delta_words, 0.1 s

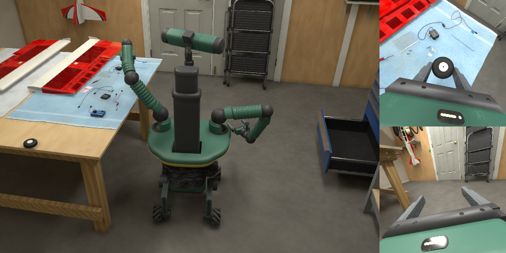R 355 1525 2364, -32 7 95, 94 -7 32, 110. L -464 1090 2495, -13 83 55, 97 -1 23, 62. Base. Camera 1805, 0 55 83, 100 0 0

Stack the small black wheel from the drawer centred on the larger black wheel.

R right 1 tipaway 0 L right 1 up 1 near 1 tipaway 0 close 10 B445533570
